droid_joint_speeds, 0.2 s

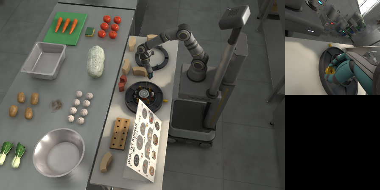R joints 15 27 17 102 25 72 -130, 406 84 88, 0 0 -100, -50 86 0, 21, tips 13 22 104, 18 55 105, 3 55 105. Torso joints 502. Base. Camera 252 1232 1560, 10 -55 -83, -99 -16 -1

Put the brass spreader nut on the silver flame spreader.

[-0.59, 0.54, 0.26, -0.92, -0.62, 0.76, -0.36, 0.93, 0.000, 0.000, 0.000, 0.000, 0.000, 0.000, 0.000, 0.000, 0.000, 0.000, 0.000, 0.000, 0.00]
